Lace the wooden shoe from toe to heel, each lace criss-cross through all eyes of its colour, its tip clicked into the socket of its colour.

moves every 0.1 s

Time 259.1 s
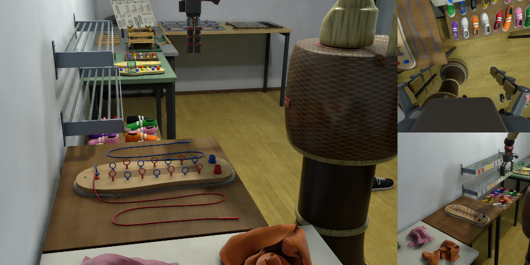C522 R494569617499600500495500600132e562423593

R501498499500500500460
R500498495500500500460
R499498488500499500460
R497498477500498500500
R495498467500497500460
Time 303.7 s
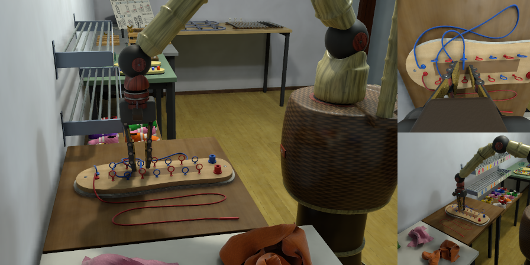C522 R459626509500600500598500518025e535491540

R501500501500505500488
R501502501500508501500
R500506501500507501500
R501507501500504500500
R501505501
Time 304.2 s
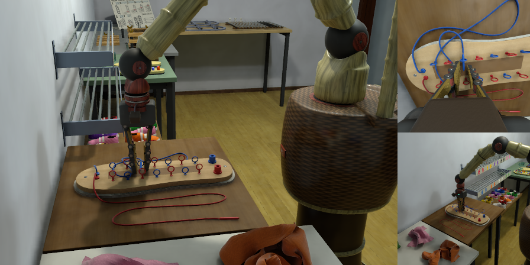C522 R459628509500600500600500509015e535492540

hold
hold
hold
hold
hold
R501499501500500500487
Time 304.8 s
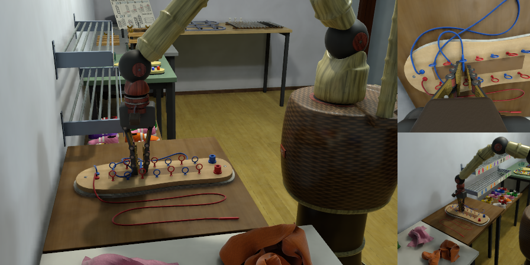C522 R459629509500600500600500508013e534493540

hold
hold
hold
hold
hold
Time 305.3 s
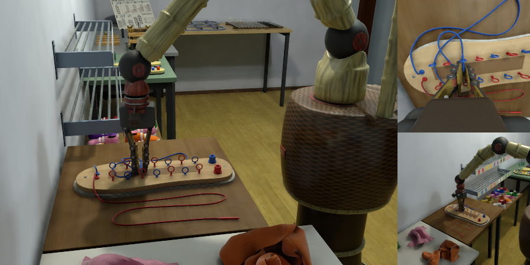C522 R459629509500600500600500508006e534493540

hold
hold
hold
hold
R501497499500496500500
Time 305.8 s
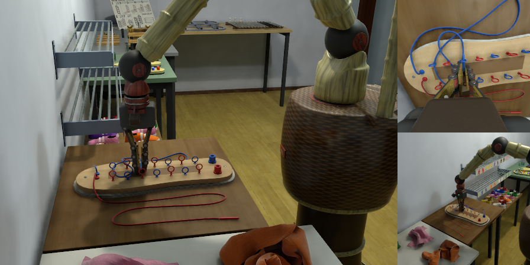C522 R459629509500600500600500508005e534493540

R502496497500489500500
R504496495499483500500
R507497496499480500500
R511497500500474500500
R515497503500465500500
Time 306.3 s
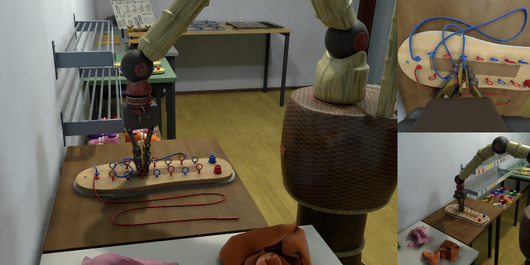C522 R462629507500600500593500537005e536492539

R520497505499457500500
R525497507499453500500
R530497507500452500500
R535498508501452499500
R534498507501456499500
